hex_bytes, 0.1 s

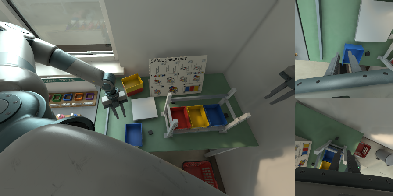R 594 518 313, 0 100 0, 31 0 -95, 22. L -164 717 316, 10 96 -25, 94 0 34, 32. Base. Head 27 58. Camera 866, 0 85 53, 100 0 0

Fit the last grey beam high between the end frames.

800800800800800800D348426F08A0843805897C07800800800800800
